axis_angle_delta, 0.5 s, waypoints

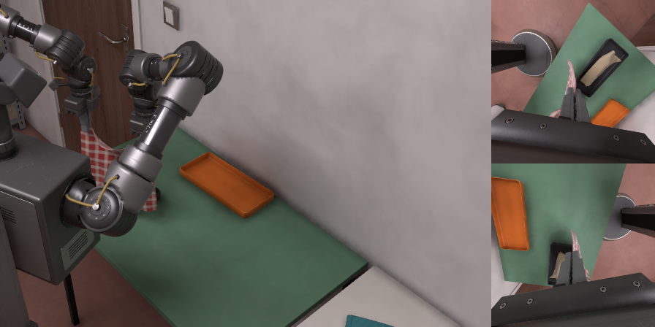R 467 -113 1108, 0 0 -100, -100 0 0, 2. L 467 104 1108, 0 0 -100, 100 0 0, 2. Base. Camera -749 -922 2182, 73 30 -61, 41 -91 5

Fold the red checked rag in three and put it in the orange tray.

right position: 0.0 0.3 0.0; rotation: -0.63 0.75 -0.17 0.1; gripper: 0.0
left position: 0.1 0.3 0.0; rotation: -0.49 0.13 -0.86 0.2; gripper: 0.0
base: 0.0 0.0 0.0
